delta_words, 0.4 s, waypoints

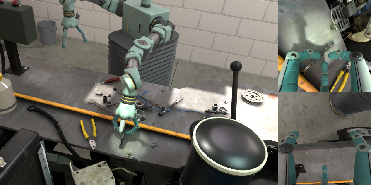R -348 676 1376, 0 100 0, 65 0 -76, 142, tips 0 -82 147, 71 41 147, -71 41 147. L -3 790 743, -9 93 -36, -20 -37 -91, 23, tips 0 19 132, 17 -10 132, -16 -10 132. Camera 796, 5 60 80, 100 -9 0

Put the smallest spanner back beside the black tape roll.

R right 0 L right 3 down 25 away 9 tipaway 2 ccw 6 close 1t500500500i500499500m500500500
